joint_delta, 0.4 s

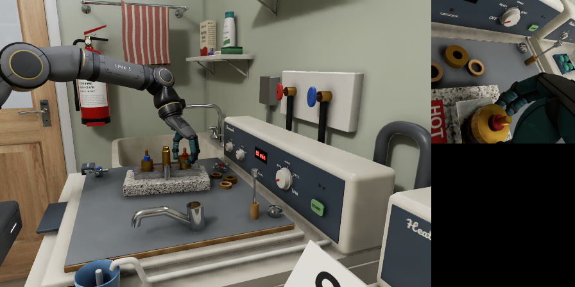R joints -31 47 -12 57 -22 75 89, 585 151 94, -7 11 -99, 48 -87 -13, 27, tips -2 20 102, 21 62 105, 5 58 104. Torso joints 579. Base. Camera 414 -615 335, 31 92 -25, 95 -32 0

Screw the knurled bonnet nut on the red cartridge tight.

R502504504490503502495515t507490501i499508500m500509500 B500500500
